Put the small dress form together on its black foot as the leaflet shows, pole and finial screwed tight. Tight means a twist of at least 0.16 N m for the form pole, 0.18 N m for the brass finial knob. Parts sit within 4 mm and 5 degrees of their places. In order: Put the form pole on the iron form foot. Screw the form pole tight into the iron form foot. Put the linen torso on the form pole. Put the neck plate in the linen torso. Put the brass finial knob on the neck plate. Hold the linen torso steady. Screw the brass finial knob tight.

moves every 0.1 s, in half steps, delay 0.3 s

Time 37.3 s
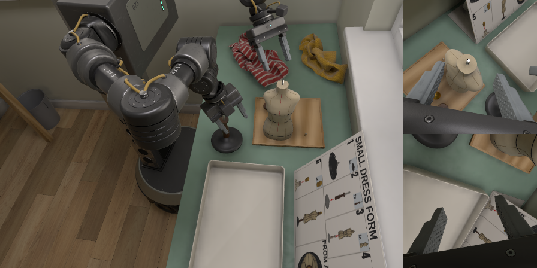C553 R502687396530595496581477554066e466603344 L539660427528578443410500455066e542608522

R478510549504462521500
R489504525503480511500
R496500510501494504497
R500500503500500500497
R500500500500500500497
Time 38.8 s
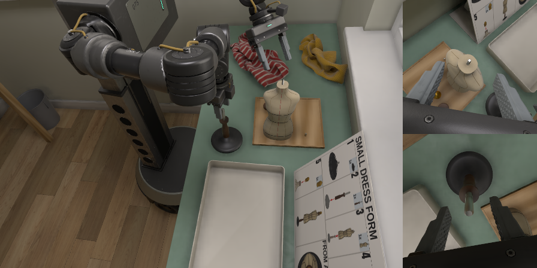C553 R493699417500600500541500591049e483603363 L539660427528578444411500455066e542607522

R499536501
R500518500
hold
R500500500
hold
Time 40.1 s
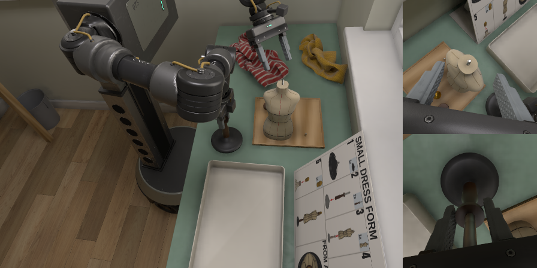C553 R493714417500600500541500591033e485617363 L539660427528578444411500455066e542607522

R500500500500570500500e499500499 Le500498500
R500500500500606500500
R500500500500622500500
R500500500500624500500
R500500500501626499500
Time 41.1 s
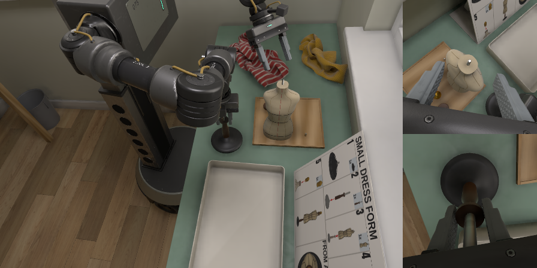C553 R493714417501600500598500481033e484620363 L539660427528578444411500455066e542607522

R500500500500624500500
R500500500501626501500
R500500500500624500500
R500500500500626500500e499504496
R500500500500624500500
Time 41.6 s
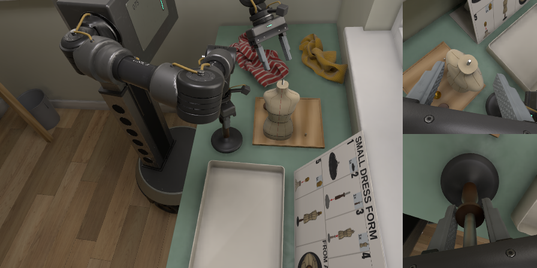C553 R493714417500600500533500406033e485618363 L539660427528578444411500455066e542607522

R500500500500624500500e503484503 Le500500500
R500500500500624500500e503482506 Le500498500
R500500500500624500500
R500500500500624500500
R500500500500626500500
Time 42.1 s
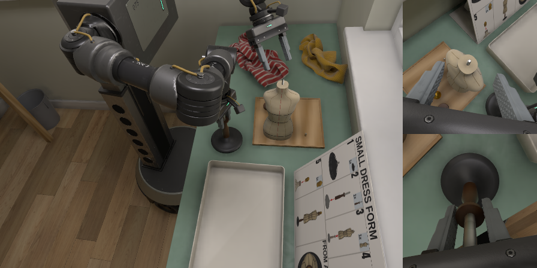C553 R493714417500600500435500424033e485619363 L539660427528578444411500455066e542607522

R500500500500626500500e500504497
R500500500500624500500
R500500500500624500500
R500500500500626500500e503488503 Le500500500
R500500500500624500500
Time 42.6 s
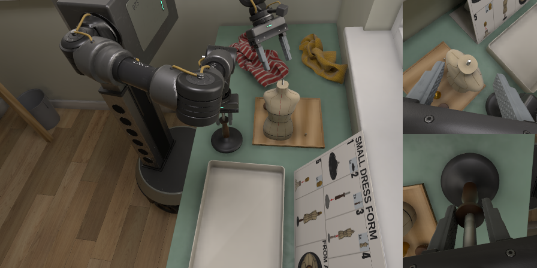C553 R493714417500600500402500519033e485619363 L539660427528578444411500455066e542607522

R500500500500600500511e503486503 Le500500500
R500500500500556500500
hold
hold
R499498501500474500500
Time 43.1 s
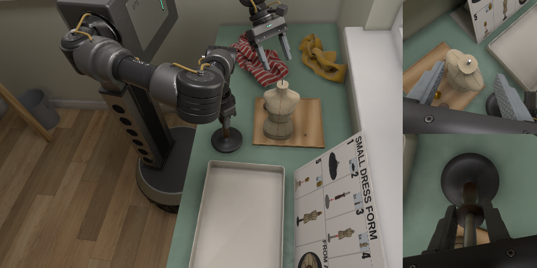C553 R493714417500600500458500591039e485618363 L539660427528578444411500455066e542607522

R499498501500430500500
R500500500500392500500
R500500500500378500500e501488501
R500500500500376500500
R501498501500374500500
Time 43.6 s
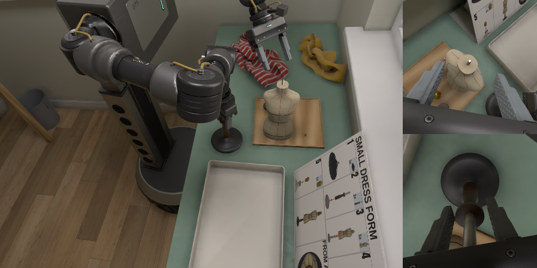C553 R493714417500600500436500577044e485617363 L539660427528578444411500455066e542607522

R499500501500376500500
R500500500500374500500e503488506
R500500500500374500500
R500498500500376500500
R499500501500376500500
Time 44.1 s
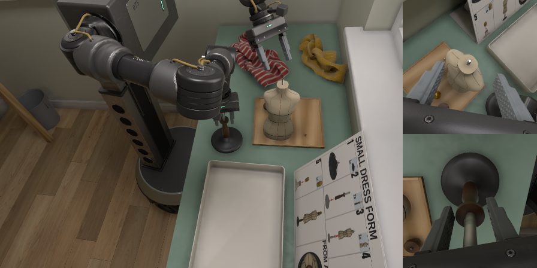C553 R493714417500600500401500484044e485616364 L539660427528578444411500455066e542607522

R500500500500376500500e503490506
R500500500500376500500
R500500500500376500500
R500500500500376500500e501488501
R500500500501376499500
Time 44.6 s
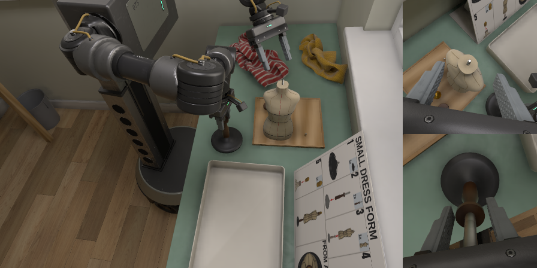C553 R493714417500600500475500403044e486612365 L539660427528578444411500455066e542607522

R500498500501376499500
R497500500500374500500e503486506
R500500500499374499500
R500500500499374499500
R500500500500376500500
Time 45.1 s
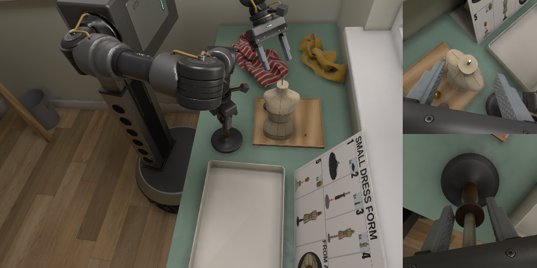C553 R493714417500600501563500422044e486611366 L539660427528578444411500455066e542607522

R500498500500376500500
R500500500500378500500e503488509
R500500500500376500500
R500500500500374500500
R500498500500374500500
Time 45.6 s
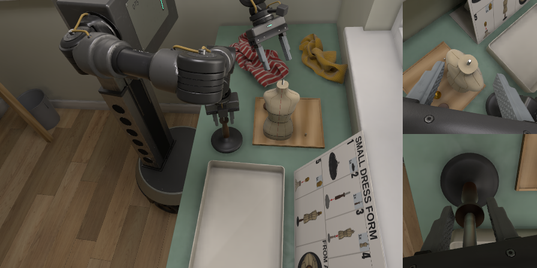C553 R493714417501600500599499516044e487609367 L539660427528578444411500455066e542607522

R500500500500400500500e503488509
R500500500500444500500
hold
hold
hold
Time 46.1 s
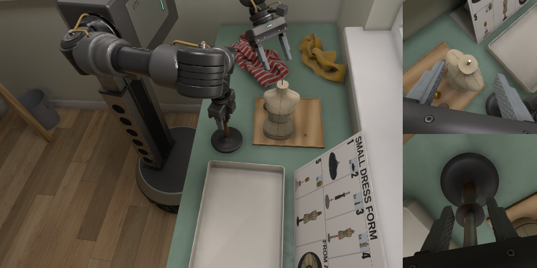C553 R493714417500600501544499590044e487606369 L539660427528578444411500455066e542607522

R500500500500502500488
hold
R499500501
hold
R499500501500506500500
R499500501500546500500
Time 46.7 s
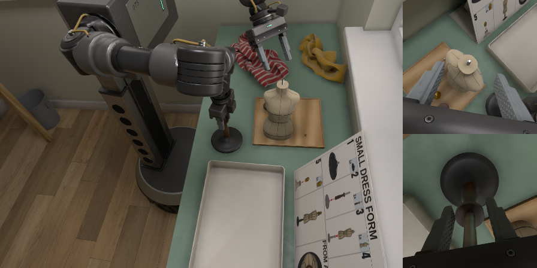C553 R493714417500600501542499591036e487605369 L539660427528578444411500455066e542607522

R499500501500590500500
R499500501500618500500
R499500501500624500500
R499500501500626500500e499510496
R499500501500624500500
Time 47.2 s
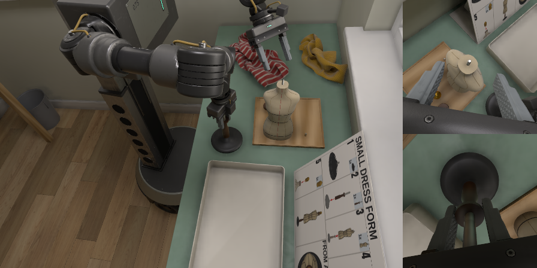C553 R493714417500600500573500569033e487607368 L539660427528578444411500455066e542607522

R499500501500624500500
R499500501501626499500e497510494
R499500501501626499500
R499500501501624499500
R500500500501624501500e499508499
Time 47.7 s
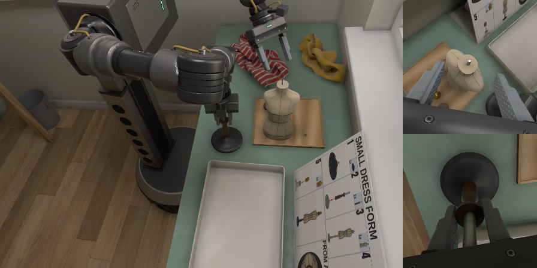C553 R493714417500600500598500482033e487609367 L539660427528578444411500455066e542607522

R500500500501626501500
R500500500500626500500
R500500500500624500500
R500500500500624500500e499506496
R500500500500624500500
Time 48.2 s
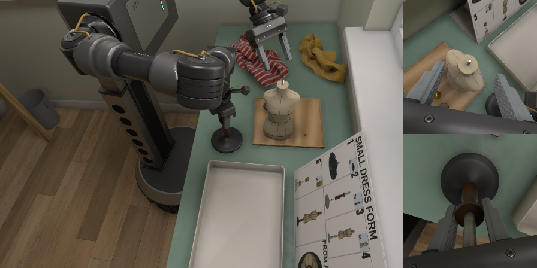C553 R493714417500600500533500406033e486611366 L539660427528578444411500455066e542607522

R500500500500626500500
R500500500500626500500
R500500500500626500500e497510494
R500500500500626500500
R500500500500624500500e499506499
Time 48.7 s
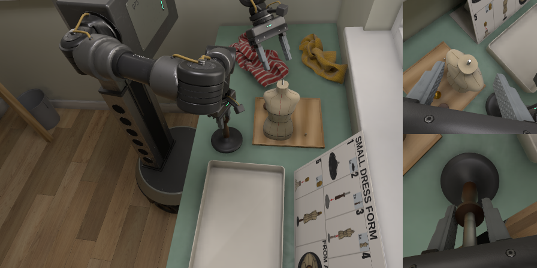C553 R493714417500600500435500424033e486614365 L539660427528578444411500455066e542607522

R500500500500624500500
R500500500500626500500
R500500500501624499500e497508497
R499500499500624500500
R499500499500618500511
